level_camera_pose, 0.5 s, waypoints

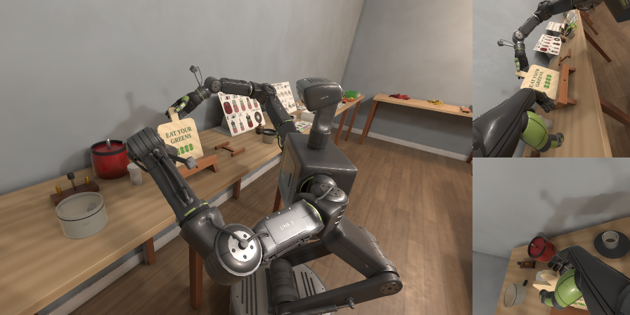R -251 277 937, -39 37 -84, -70 48 53, 46, tips 15 16 124, 21 77 126, 4 77 125, -13 78 121, -27 80 109. L -194 375 603, -22 94 26, -17 23 -96, 50, tips 15 -14 124, 23 -79 126, 6 -79 125, -10 -40 66, -21 -39 60. Base. Camera 548, 4 45 89, 100 -8 0
R437569484461537416430548553046t500500500i500500500m500500500r500500500l500500500 L451594401478594526483523404050t500500500i500500500m500500500r500500500l500500500 B500500500

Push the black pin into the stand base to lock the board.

R442561497461537416430548553047t500501500r500499500l500499500 L452594401478594526483523404051r500500499 B500500499
